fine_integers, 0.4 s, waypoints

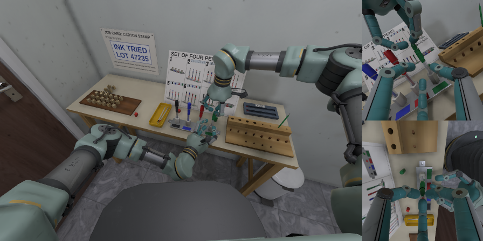R 549 -177 143, 0 0 -100, -63 78 0, 13, tips 0 -14 132, 13 8 132, -13 8 132. L 514 -148 84, 82 -57 1, -57 -82 0, 37, tips 0 26 147, 23 -13 147, -23 -13 147. Base. Camera 105 -5 594, 66 -3 -75, -5 -100 0
54870,-17734,14312,10443,-29616,21,1331,0,-1447,13227,1259,769,13213,-1268,752,13214,51414,-14767,8415,18685,-5812,18773,3670,0,2639,14665,2289,-1280,14651,-2290,-1320,14660,0,0,0

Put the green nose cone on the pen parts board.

54882,-17820,14247,-7485,-30530,13,1353,0,-1385,13227,1266,780,13207,-1282,753,13208,51417,-14772,8412,18697,-5813,18747,3699,0,2719,14632,2285,-1278,14657,-2285,-1324,14665,-5,8,3
